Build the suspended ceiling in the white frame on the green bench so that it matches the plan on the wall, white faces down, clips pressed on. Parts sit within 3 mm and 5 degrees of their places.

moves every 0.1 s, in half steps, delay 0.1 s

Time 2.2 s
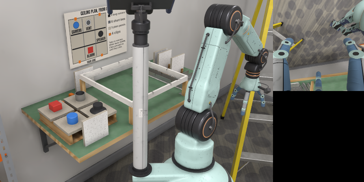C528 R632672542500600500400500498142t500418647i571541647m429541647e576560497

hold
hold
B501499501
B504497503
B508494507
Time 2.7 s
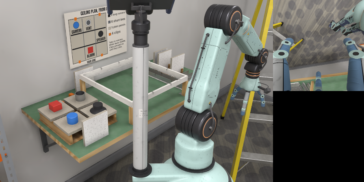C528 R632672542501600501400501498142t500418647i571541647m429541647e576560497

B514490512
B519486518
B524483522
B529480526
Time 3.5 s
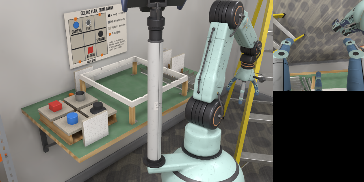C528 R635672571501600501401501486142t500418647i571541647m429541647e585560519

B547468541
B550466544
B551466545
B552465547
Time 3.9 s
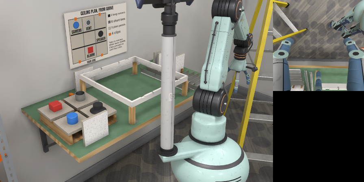C528 R636672601501600501404501473142t500418647i571541647m429541647e592560544

B553465547
B554464547
B553464547
B553464547
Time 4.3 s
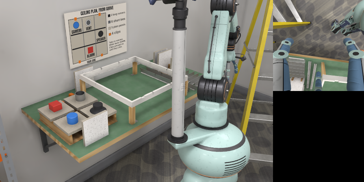C528 R630672640500600501409501458142t500418647i571541647m429541647e596560579

B552465546
B551465545
B549467543
B546469540
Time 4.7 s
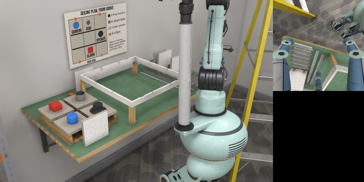C528 R620672672500600501416501446142t500418647i571541647m429541647e595560607

B542471538
B539473535
B535476532
B531479527
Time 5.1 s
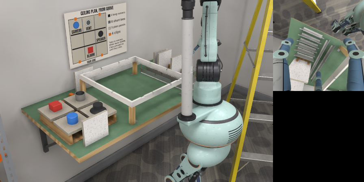C528 R609672696500600501422501437142t500418647i571541647m429541647e592560628

B526482523
B521485519
B516488515
B511491510
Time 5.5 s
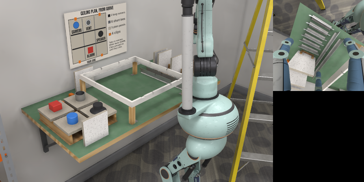C528 R601672710500600501427501432142t500418647i571541647m429541647e589560640

B506495506
hold
hold
hold
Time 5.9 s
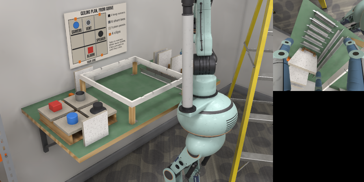C528 R599672713500600501428501431142t500418647i571541647m429541647e589560642

hold
R500500502
hold
hold
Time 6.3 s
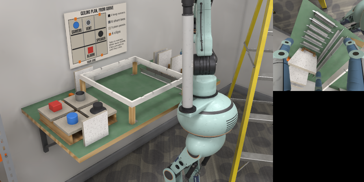C528 R599672713500600501428501431142t500418647i571541647m429541647e589560642

R480514500502500498500t500504500i496498500m504498500
R458530501503500495500t500512500i490494500m510494500
R433544502505500493500t500512500i490494500m510494500
R421554500507500493500t500509499i491495499m509495499
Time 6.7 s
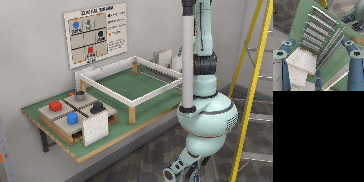C528 R591677714503600503428504431126t500429647i562535647m438535647e586561643

R413562499507500493500t500506500i491495500m509495500
R409566502509498492500t500505500i490495500m510495500
R409570502509498492500t500506500i490494500m510494500
R417566502507500495500t500507500i490494500m510494500
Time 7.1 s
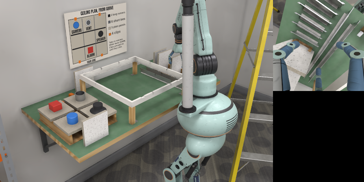C528 R574690714509599508429512431107t500435647i552530647m448530647e580564649

R432562504507500495500t500508500i490494500m510494500
R450554505t500508500i490494500m510494500
R470546505504500499500t500508500i490494500m510494500
R489536504t500508500i490494500m510494500
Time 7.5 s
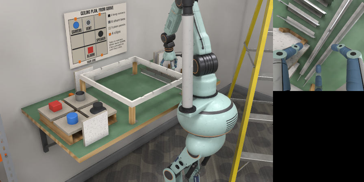C528 R560704715513598512429518432079t500447647i538522647m462522647e569572659

R496520503t500508500i489494500m511494500
R500506500500498500500t500511500i489494500m511494500
Rt500512500i490494500m510494500
Rt500512500i495497500m505497500
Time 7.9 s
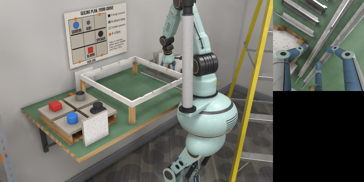C528 R560706715513598513430518431051t500459647i526515647m474515647e568573660

Rt500512500i497498500m503498500
Rt500503499i498499499m502499499
Rt500508497i487493495m513493495
Rt500505500i499500500m501500500
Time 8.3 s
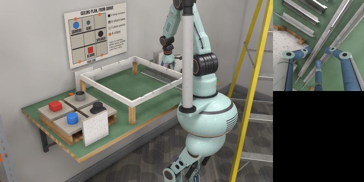C528 R560706715513598513430518431036t500469646i520512646m480512646e568573660

Rt500503501i502501501m498501501
Rt500502501
R503500495t500505498i491494497m509494497
R508500486500502500500t500505500i496498500m504498500
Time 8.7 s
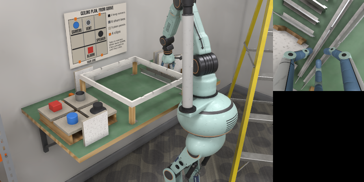C528 R560706715513598513430518431031t500475646i520511646m480511646e568573660

R511504482500502502500i497498501m503498501
R508510490t500502502i499499502m501499502
R504518501t500504501i497498501m503498501
R503528506t500505500i495497500m505497500
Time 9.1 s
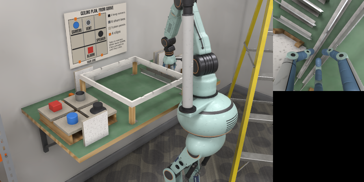C528 R562709713512598513429517432021t500479647i515509647m485509647e569573660

R505532505t500506500i495497500m505497500
R505530505t500506500i495497500m505497500
R505522503t500505500i495497500m505497500
R502514502t500506500i495497500m505497500
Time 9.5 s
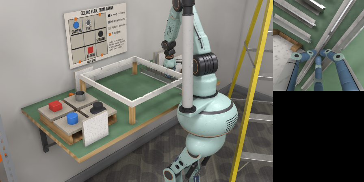C528 R563714714512599512429517432010t500485647i510506647m490506647e568577664

R502508502t500500499i494497499m506497499
R502502502t500507497i492495495m509495495
Rt500519489i478487483m522487483
Rt500529481i468482468m532481468
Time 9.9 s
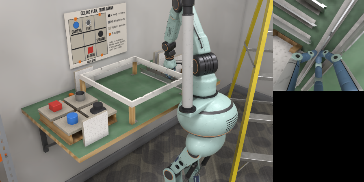C528 R563716714512598513429517432000t500489646i506503646m494503646e568578666

Rt500530478i466481464m534480464
Ri466480465
hold
Rt500528480
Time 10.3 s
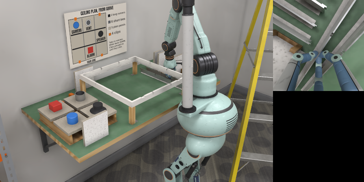C528 R563716714512598513429517432000t500491645i505503645m495503645e568578666

hold
R500490498
R497468496
R491444493502500502500
R484422489503498506500
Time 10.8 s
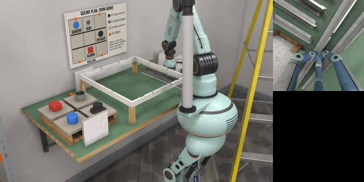C528 R563713714512598513429517432000t500491645i505503645m495503645e568576664

R476408488505496507500
R468400489506492511500
R462406490504488511500
R456414490504482510500
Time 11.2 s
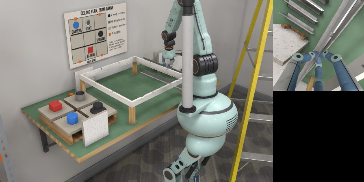C528 R557691711504598517431516429000t500491645i505503645m495503645e574563644

R444428483503474506500
R430446474500462502500
R437464475498464498500
R467484487498480498500
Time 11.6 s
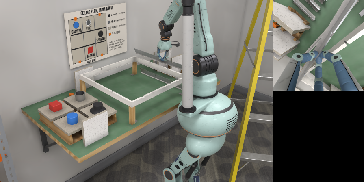C528 R544677706498598519448515416000t500491645i505503645m495503645e575560635

hold
hold
hold
R460492481498474498500
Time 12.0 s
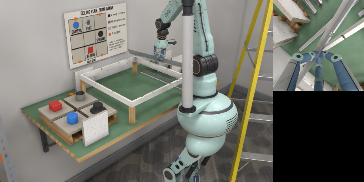C528 R541676705497598518453515413000t500491645i505503645m495503645e575560635

R418484462495448495500
R400482452495438493500
R400486452495436493500
R402488452495436495500
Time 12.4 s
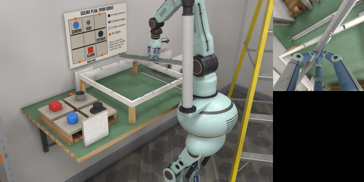C528 R525673697496599514488513402000t500491645i505503645m495503645e570560633

R402488452495436495500
R400490451495436495500
R402494452493438497500
R411500455494442499500
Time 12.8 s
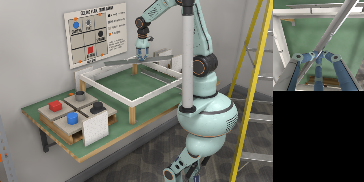C528 R503671686496600509535510407000t500491645i505503645m495503645e562563634

R420508461496448499500
R438518470496458499500
R456528479498472500500
R478532490498484502500
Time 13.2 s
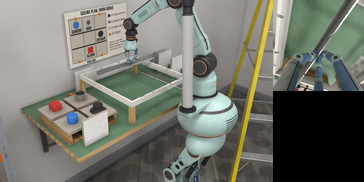C528 R489673678496600504563506423000t500491645i505503645m495503645e555566635

R491530497
R498518500
R500506500
hold
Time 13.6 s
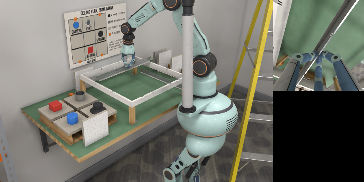C528 R486679677495600503569506427000t500491645i505503645m495503645e551569637

hold
hold
R497510496494500499500
R495520493488498500500
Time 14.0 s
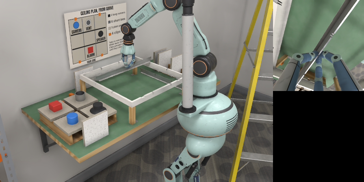C528 R486679677495600503568506427000t500491645i505503645m495503645e551569638

R495526497490498502500
R500522500
R504516501498500500500
R507506503
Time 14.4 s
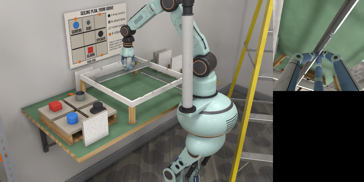C528 R485684676494600497569502428000t500491645i505503645m495503645e549571640

R505506503502500500500
R500510500504500497500
R498514498
R498516498502500498500
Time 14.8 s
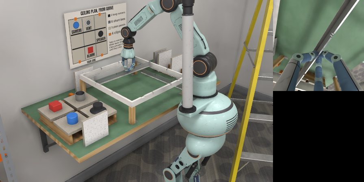C528 R486686676496600498569502428000t500491645i505503645m495503645e547572640

R500516498
R500512500
R500506500
hold
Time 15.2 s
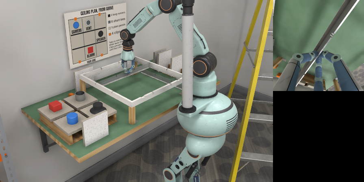C528 R486689676496600499569502428000t500491645i505503645m495503645e546573641

hold
Rt500515491i481488485m519488485
R500502500t500499500i499500500m501500500
R500500500t500498500i502501500m498501500
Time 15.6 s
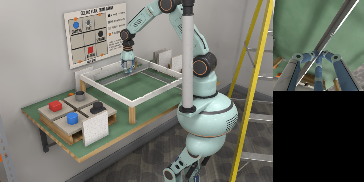C528 R486689676496600499569502428000t500490645i505504646m494504646e546573641

R500496500t500497500i503502500m497502500
R500476500t500490500i510505500m490505500
R502456502500502500500t500482500i514508500m486508500
R514454508500508500500t500488501i513507501
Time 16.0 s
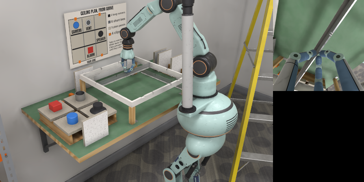C528 R486685676496600499569502428014t500482646i511507646m488507646e547572640

R529462515500518500500t500496501m492504501
R552474528498534500500
R572482542498548500500t500501500m498501500
R590488551498560500500
